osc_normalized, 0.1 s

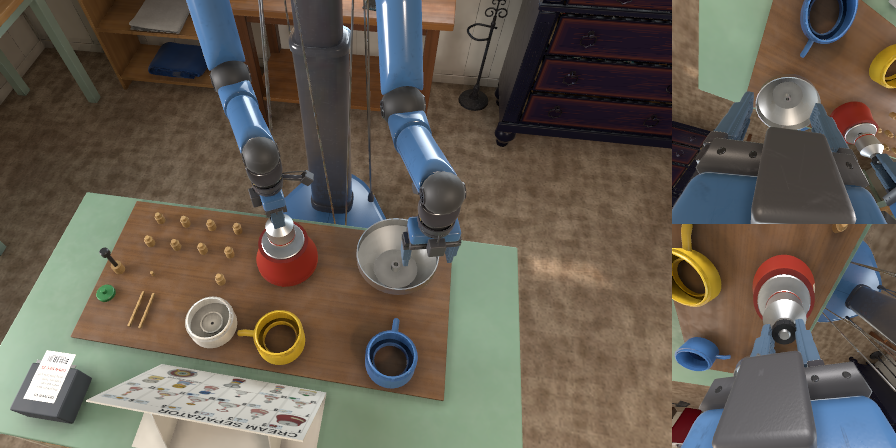R 450 -1 226, 0 1 -100, -88 -48 0, 33. L 541 360 290, 0 0 -100, 24 -97 0, 83. Base. Camera 1066 293 1197, -53 -13 -84, -18 98 -4

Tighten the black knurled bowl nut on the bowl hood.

[0.002, -0.001, 0.000, 0.003, 0.007, -0.007, 1.00, 0.000, 0.000, 0.000, 0.000, 0.000, 0.000, -0.76, 0.000, 0.000, 0.000]
